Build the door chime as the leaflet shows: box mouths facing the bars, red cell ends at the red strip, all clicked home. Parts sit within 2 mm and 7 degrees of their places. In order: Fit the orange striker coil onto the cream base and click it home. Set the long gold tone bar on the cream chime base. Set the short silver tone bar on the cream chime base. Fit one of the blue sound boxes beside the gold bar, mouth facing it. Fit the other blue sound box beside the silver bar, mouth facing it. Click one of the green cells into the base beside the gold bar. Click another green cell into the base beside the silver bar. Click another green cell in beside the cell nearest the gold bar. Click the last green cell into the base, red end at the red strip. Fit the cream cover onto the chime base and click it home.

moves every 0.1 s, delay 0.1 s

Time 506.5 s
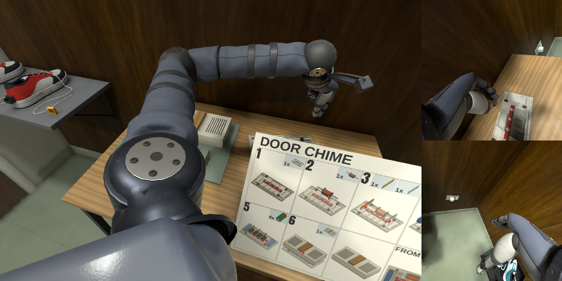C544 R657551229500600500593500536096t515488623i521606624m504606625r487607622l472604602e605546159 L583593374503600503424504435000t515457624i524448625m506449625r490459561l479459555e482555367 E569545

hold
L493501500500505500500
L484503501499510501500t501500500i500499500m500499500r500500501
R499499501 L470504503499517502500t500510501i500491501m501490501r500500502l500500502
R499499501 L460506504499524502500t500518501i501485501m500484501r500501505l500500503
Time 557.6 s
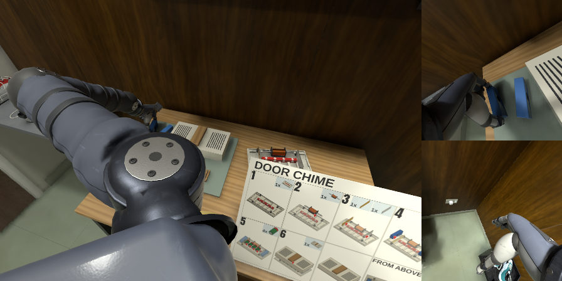C544 R657551229500600500594500535096t515488623i521606624m504606625r487607622l472604602e605547159 L437647423501600500489500401052t515498624i515407627m507456564r490459557l479460552e420552336 E569545

L500497499m500499499r499499499l500499499
L499489500
L500480500
L506467497t502475499r500499499
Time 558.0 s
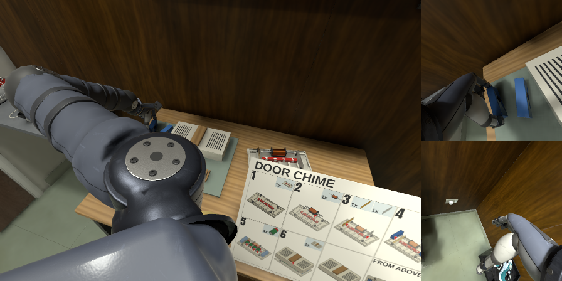C544 R657551229500600500593500535096t515488623i521606624m504606625r487607622l472604602e605547159 L437645422500600500489500401052t515498624i516407627m507455563r490458556l478459551e420550335 E569545

R501500498 L515460494e495474489
L533470487e499476494
L549485480e500487497
L558495477500499500500e499502499
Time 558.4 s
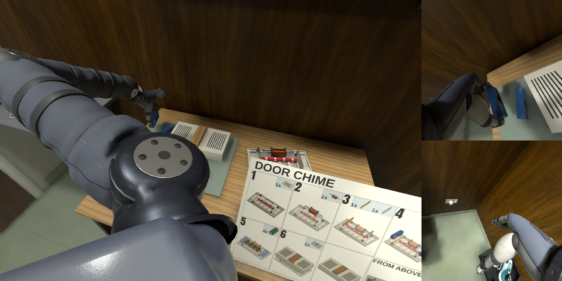C544 R657551229500600500594500535096t515488623i521606624m504606625r487607622l472604602e605547159 L444631420500600500489500401052t515498624i516407627m507455563r490457556l478458551e419541332 E569545

L558498478e498512500
L558500478
L558500477
R500500501 L558500476500499500500
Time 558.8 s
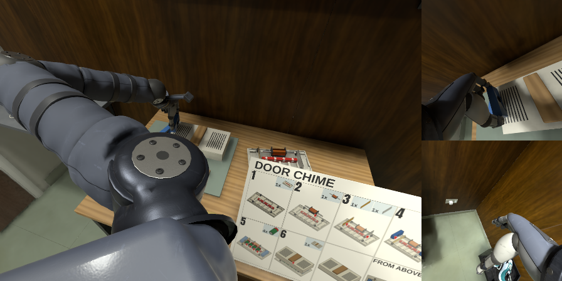C544 R657551229500600500593500535096t515488623i521606624m504606625r487607622l472604602e605546159 L472630408500600500490500400052t515498624i516407627m507455563r490457556l478458551e419545333 E569545

R500500501 L558500476
R500500500 L559500477
L559500477
L558500477499499500500e531513531
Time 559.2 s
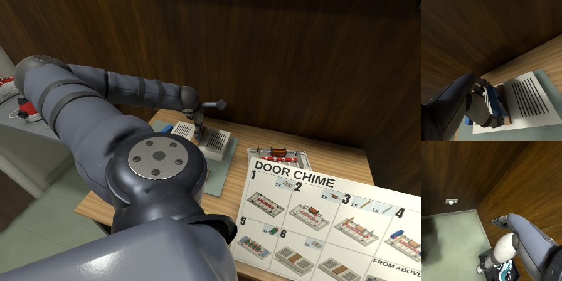C544 R657551229500600500594500535096t515488623i521606624m504606625r487607622l472604602e605546159 L494629399500600501491501400052t515498624i516407627m507455563r490457556l478458551e425548341 E569545

L558500477
L559500477
L558501476
L558502476500499500500
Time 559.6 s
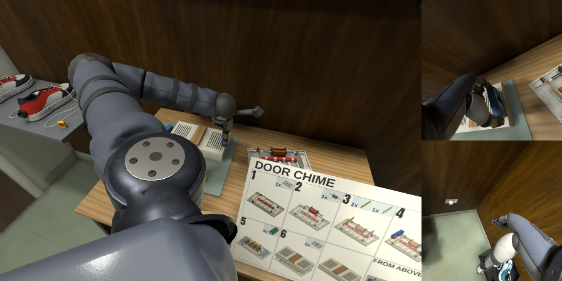C544 R657551229500600500594500535096t515488623i521606624m504606625r487607622l472604602e605546159 L519629389500600500492500400052t515498624i516407627m507455563r490457556l478458551e441552355 E569545

L555504477
R500500499 L542513483
R500500500 L526522490
L510521496
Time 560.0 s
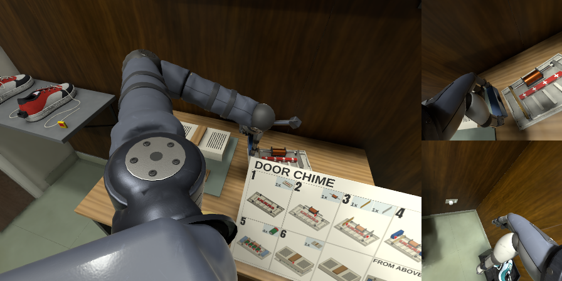C544 R657551229500600500594500535096t515488623i521606624m504606625r487607622l472604602e605546159 L541632380500600500493500400052t515498624i516407627m507455563r490457556l478458551e464555365 E569545

L502514499
L499507500
R499500499 L500503499
hold
